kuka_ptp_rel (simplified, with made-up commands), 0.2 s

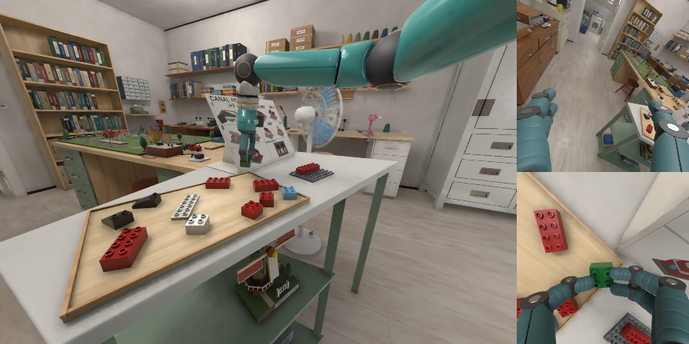R joints 70 76 -44 89 79 -87 78, 556 -401 69, 13 -5 -99, 63 -77 12, 18, tips 0 -19 130, 12 16 130, -12 16 130. L joints 1 61 131 144 -55 115 -34, 156 417 380, 93 1 -37, 15 -92 37, 126, tips 0 75 145, 12 -74 147, -12 -74 147. Torso joints 427. Base. Head -45 19. Camera 168 -66 204, 67 -67 -32, -71 -71 0

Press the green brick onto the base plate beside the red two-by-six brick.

R: PTP_REL {A1 -7.23, A2 8.45, A3 2.78, A4 12.92, A5 -6.76, A6 9.01, A7 11.19}
R: GRIP(3.9)
L: PTP_REL {A1 0.14, A2 -0.11, A3 -0.28, A4 -0.06, A5 -0.23, A6 0.04, A7 -0.20}
